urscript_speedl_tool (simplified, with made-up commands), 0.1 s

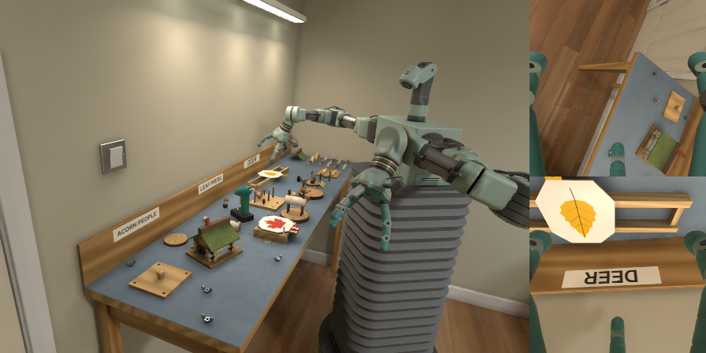R 54 430 1689, -41 89 19, -79 -24 -57, 140, tips 0 -78 147, 67 39 147, -68 39 147. L 218 347 700, -47 79 -40, -60 -62 -51, 142, tips 0 82 147, 71 -41 147, -71 -41 147. Base. Camera 597, 2 31 95, 100 -5 0

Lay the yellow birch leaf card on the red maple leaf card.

right: speedl(in_tool([-0.076, -0.118, 0.122, 0.38, 0.49, -0.03]), a=5)
right: rq_move(3)
right: set_thumb([0.000, 0.000, 0.000])
right: set_index([0.000, 0.000, 0.000])
right: set_middle([0.000, 0.000, 0.000])
left: speedl(in_tool([0.000, 0.000, 0.000, 0.00, 0.00, 0.00]), a=5)
left: rq_move(0)
left: set_thumb([0.000, 0.000, 0.000])
left: set_index([0.000, 0.000, 0.000])
left: set_middle([0.000, 0.000, 0.000])
set_base([0.000, 0.000, 0.00])
